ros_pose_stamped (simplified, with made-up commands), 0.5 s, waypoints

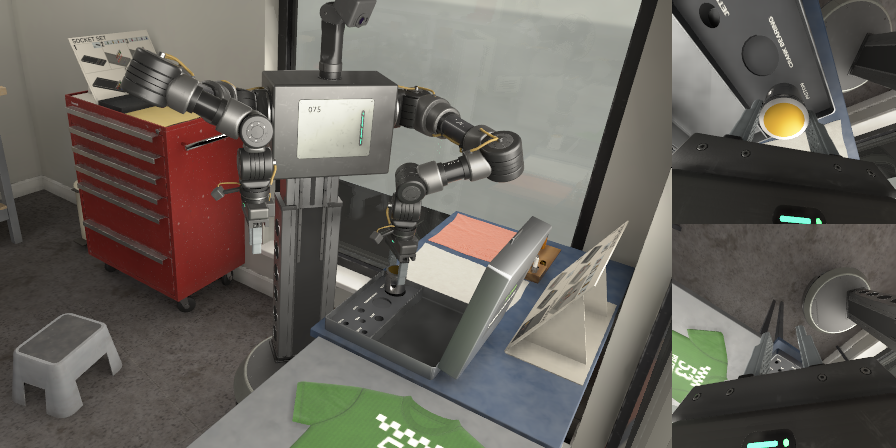R 399 -268 233, 0 0 -100, -100 0 0, 34. L 364 132 81, 0 0 -100, -100 1 0, 58. Base. Camera 1596 -469 916, -84 28 -45, 29 96 7
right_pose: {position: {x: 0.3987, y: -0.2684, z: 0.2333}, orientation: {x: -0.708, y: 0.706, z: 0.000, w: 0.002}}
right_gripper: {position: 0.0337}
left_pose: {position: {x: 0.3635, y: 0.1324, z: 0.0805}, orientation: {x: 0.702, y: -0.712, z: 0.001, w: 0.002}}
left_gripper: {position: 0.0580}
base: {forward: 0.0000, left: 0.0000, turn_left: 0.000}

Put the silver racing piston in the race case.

right_pose: {position: {x: 0.3986, y: -0.2682, z: 0.2334}, orientation: {x: -0.708, y: 0.706, z: 0.000, w: 0.002}}
left_pose: {position: {x: 0.3623, y: 0.1365, z: 0.0718}, orientation: {x: 0.702, y: -0.712, z: 0.001, w: 0.002}}
left_gripper: {position: 0.0480}
